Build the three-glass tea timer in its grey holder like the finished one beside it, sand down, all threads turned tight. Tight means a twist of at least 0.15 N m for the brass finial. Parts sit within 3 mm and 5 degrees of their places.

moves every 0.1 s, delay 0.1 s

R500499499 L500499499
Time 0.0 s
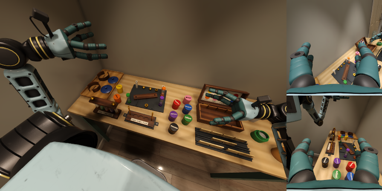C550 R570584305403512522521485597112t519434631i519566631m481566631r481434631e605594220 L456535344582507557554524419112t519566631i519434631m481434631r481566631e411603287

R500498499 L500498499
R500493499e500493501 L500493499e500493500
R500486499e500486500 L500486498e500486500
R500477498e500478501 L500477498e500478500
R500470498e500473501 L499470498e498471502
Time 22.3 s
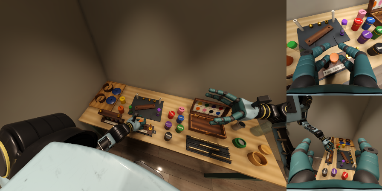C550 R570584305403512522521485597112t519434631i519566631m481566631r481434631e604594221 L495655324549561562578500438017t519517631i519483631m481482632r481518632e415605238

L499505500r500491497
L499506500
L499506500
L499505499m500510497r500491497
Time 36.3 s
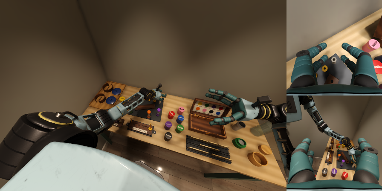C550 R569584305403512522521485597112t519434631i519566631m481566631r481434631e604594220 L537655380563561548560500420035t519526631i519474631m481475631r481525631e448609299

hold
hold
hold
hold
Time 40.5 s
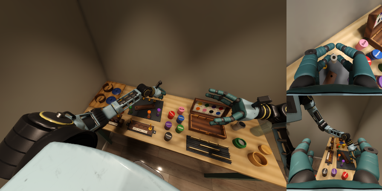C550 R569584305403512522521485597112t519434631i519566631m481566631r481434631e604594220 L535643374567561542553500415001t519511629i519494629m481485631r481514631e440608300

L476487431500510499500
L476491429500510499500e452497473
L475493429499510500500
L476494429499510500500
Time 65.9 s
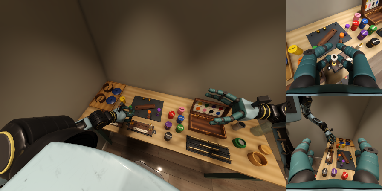C550 R570584305403512522521485597112t519434631i519566631m481566631r481434631e605594220 L479639330558562552567500425008t519512631i519488631m481486631r481514632e392587250

L499520499
L499528499m500517493
L499533498r500483492
L499534499r500482492
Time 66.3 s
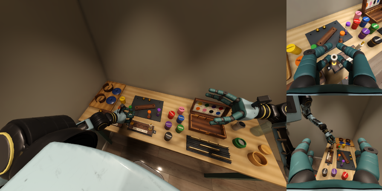C550 R570584305403512522521485597112t519434631i519566631m481566631r481434631e605594220 L479644330558562552567500425008t519512631i519488631m481486631r481514632e393589250

L499532498m500518493
L500528499m500518492
L500523499
L500518499r500481492
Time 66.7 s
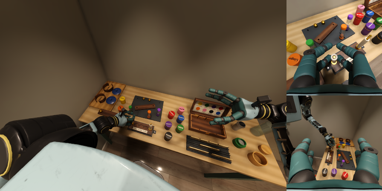C550 R570584305403512522521485597112t519434631i519566631m481566631r481434631e605594220 L478654330558562552567500426008t519512631i519488631m481486632r481514632e395592251

L499512499m500519492r500481491
hold
Lm500519491
Lm500520491r500480491
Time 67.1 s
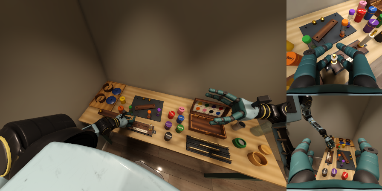C550 R570584305403512522521485597112t519434631i519566631m481566631r481434631e605594220 L479659330558562552567500425008t519512631i519488631m481486632r481514631e396594251

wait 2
L500500499t500510500i500489500m500509493r500491493
Lm500508493r500493493
Lm500506494r500494494
Lm500505495r500495495
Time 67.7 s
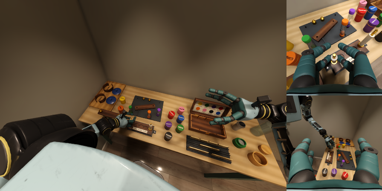C550 R570584305403512522521485597112t519434631i519566631m481566631r481434631e605594220 L479659330558562552567500425021t519519631i519482631m481486630r481514630e397594252

Lm500503497r500496497
Lm500502498r500498498
L499493498m500500499r500499499
L499482498m500499500r500501500
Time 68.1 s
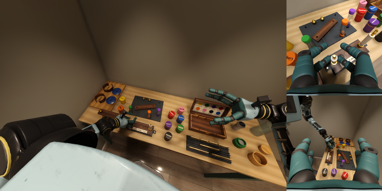C550 R570584305403512522521485597112t519434631i519566631m481566631r481434631e605594220 L479659330558562552567500425029t519522631i519477631m481485628r481515628e397594251

L499471499m500498501r500502501
L499465499m500497502r500503502e490487500
L500470499m500496503r500504503
L500480499m500495503r500505503
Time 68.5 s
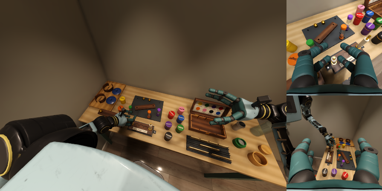C550 R570584305403512522521485597112t519434631i519566631m481566631r481434631e605594220 L478651329558562552567500426029t519522631i519477631m481483629r481517629e395592251

Lm500496502r500504502
Lm500497501r500503501
hold
hold
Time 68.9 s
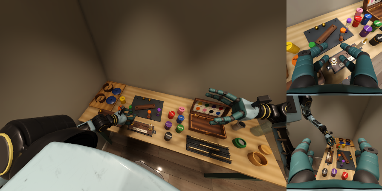C550 R570584305403512522521485597112t519434631i519566631m481566631r481434631e605594220 L478648329558562552567500425029t519522631i519477631m481478631r481522631e393590251

hold
Le507506492
Le514512482
Le522517474
L500499500t500502500i500499500m500498500r500502500e528520470
L500495502500501500500t500503500i500497500m500497500r500504500e524516478
